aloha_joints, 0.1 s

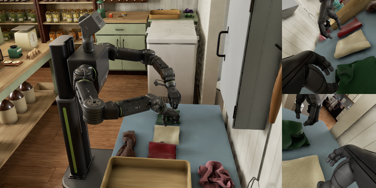R joints 80 69 -88 108 77 -43 11, 538 -254 852, 7 5 -100, 84 53 9, 45, tips 13 11 104, 20 68 105, 5 68 105, -8 34 55, -18 33 50. L joints 77 22 -85 89 76 -45 3, 547 -69 843, 6 -12 -99, -44 89 -14, 26, tips 13 -20 104, 20 -59 105, 5 -58 105, -8 -34 55, -18 -33 50. Torso joints 617. Base. Camera 561 -1469 1675, -13 87 -47, 99 13 -3
[1.348, 0.389, -1.490, 1.550, 1.318, -0.777, 0.058, 0.32, 0.013, -0.020, 0.104, 0.020, -0.059, 0.105, 0.005, -0.058, 0.105, -0.008, -0.034, 0.055, -0.018, -0.033, 0.050, 1.399, 1.200, -1.541, 1.889, 1.340, -0.742, 0.195, 0.55, 0.013, 0.011, 0.104, 0.020, 0.068, 0.105, 0.005, 0.068, 0.105, -0.008, 0.034, 0.055, -0.018, 0.033, 0.050, 0.617, 0.000, 0.000, 0.000]

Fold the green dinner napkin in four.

[1.348, 0.395, -1.498, 1.583, 1.261, -0.780, 0.140, 0.30, 0.013, -0.022, 0.104, 0.020, -0.057, 0.105, 0.005, -0.057, 0.105, -0.008, -0.034, 0.055, -0.017, -0.033, 0.050, 1.400, 1.200, -1.541, 1.889, 1.339, -0.743, 0.196, 0.55, 0.013, 0.011, 0.104, 0.020, 0.068, 0.105, 0.005, 0.068, 0.105, -0.008, 0.034, 0.055, -0.018, 0.033, 0.049, 0.617, 0.000, 0.000, 0.000]
